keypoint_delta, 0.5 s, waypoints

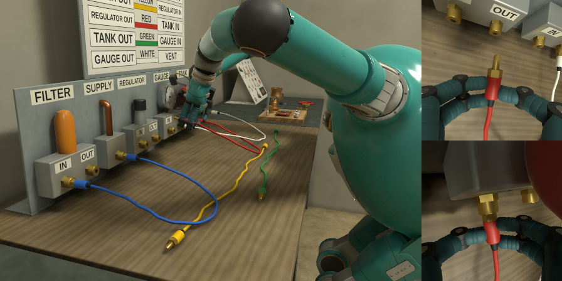R -37 272 1258, -1 81 59, 37 -55 75, 9, tips 0 -13 128, 12 12 130, -12 13 129. L -64 209 953, -29 88 37, 22 -32 92, 8, tips 0 14 129, 12 -12 131, -12 -10 131. Base. Camera 325, 0 26 97, 100 -1 0

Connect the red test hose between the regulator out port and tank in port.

R501500500501495507495505493t500519486i500482490m500484492 L497501501498503491502498506t500483489i500516491m500514492 B500500500
